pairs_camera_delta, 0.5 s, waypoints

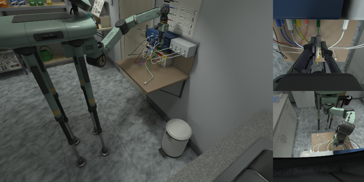R 220 -438 1227, 1 76 65, 52 55 -65, 13. Base. Camera 1495, 2 -78 -63

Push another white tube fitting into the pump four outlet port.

position x=+9 y=+0 z=+11 rotation rx=+0.6 ry=+0.4 rz=-0.3 grip=-12 | base forward=+0 left=+0 turn_left=+0.0
